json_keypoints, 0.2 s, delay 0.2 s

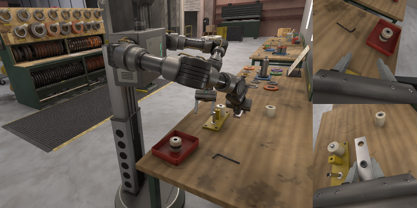R 596 3 125, 13 69 -71, 98 -18 0, 34. L 418 -63 125, 3 -71 -71, -100 -5 0, 72. Base. Camera 577 -1005 592, -38 83 -40, 92 39 -7
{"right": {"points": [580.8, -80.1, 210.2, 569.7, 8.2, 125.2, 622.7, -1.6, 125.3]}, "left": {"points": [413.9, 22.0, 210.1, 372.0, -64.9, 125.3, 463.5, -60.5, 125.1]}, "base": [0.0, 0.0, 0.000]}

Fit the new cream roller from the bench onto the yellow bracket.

{"right": {"points": [580.3, -80.3, 211.5, 574.3, 7.1, 126.6, 617.3, -0.8, 126.7]}, "left": {"points": [442.8, 103.0, 216.6, 431.1, 7.2, 131.9, 516.4, 40.6, 131.8]}}
